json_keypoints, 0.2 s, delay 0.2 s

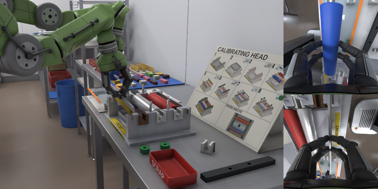R 386 -19 119, 23 5 -97, -97 1 -23, 0, tips 19 -9 146, 18 5 145, -18 5 145, -18 -9 145. L 437 286 141, -21 0 -98, 98 0 -21, 36, tips 19 25 146, 18 -27 146, -18 -27 146, -18 26 145. Base. Camera 98 -925 381, 36 89 -27, 93 -38 0
{"right": {"points": [358.6, -24.7, 236.0, 395.8, -18.7, 121.6, 376.4, -18.4, 117.1], "thumb": [18.6, -9.1, 145.7], "index": [18.4, 5.2, 145.0], "middle": [-18.4, 4.9, 145.0], "ring": [-18.4, -9.4, 144.9]}, "left": {"points": [462.1, 285.1, 258.5, 464.6, 285.6, 135.3, 409.6, 285.8, 147.0], "thumb": [18.9, 25.5, 145.8], "index": [18.4, -26.8, 145.9], "middle": [-18.4, -26.7, 146.0], "ring": [-18.4, 25.6, 145.5]}, "base": [0.0, 0.0, 0.000]}

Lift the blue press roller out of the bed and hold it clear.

{"right": {"points": [344.0, -13.3, 213.3, 394.4, -13.7, 103.9, 375.6, -13.6, 97.1], "thumb": [18.5, 16.6, 130.0], "index": [18.4, -27.9, 122.0], "middle": [-18.4, -27.2, 122.9], "ring": [-18.4, 25.4, 121.2]}, "left": {"points": [462.3, 284.8, 260.1, 457.5, 285.5, 138.4, 417.0, 285.6, 147.0], "thumb": [18.8, -10.1, 128.0], "index": [18.4, 22.3, 117.0], "middle": [-18.4, 22.3, 117.0], "ring": [-18.4, -21.0, 117.7]}, "base": [0.0, 0.1, 0.000]}
